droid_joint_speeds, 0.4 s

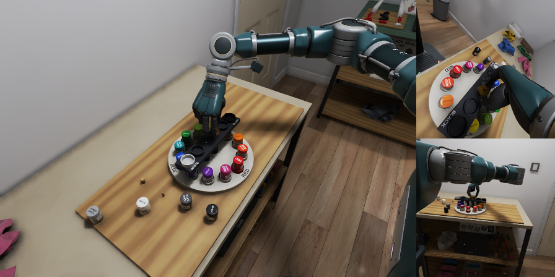R joints 82 50 -87 85 120 -75 -73, 529 -150 124, 0 -2 -100, -23 97 -2, 23, tips 14 28 124, 24 66 126, 6 66 125, -10 40 59, -21 40 53. Torso joints 693. Base. Camera 233 289 609, 42 -57 -71, -82 -58 -1

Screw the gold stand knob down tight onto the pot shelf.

[0.08, 0.39, -0.17, 0.73, -0.95, 0.94, 2.16, 0.91, -0.001, -0.016, 0.005, 0.002, 0.010, 0.002, 0.001, 0.012, 0.003, 0.000, 0.002, -0.003, 0.000, 0.001, -0.003, 0.000, 0.000, 0.000, 0.000]
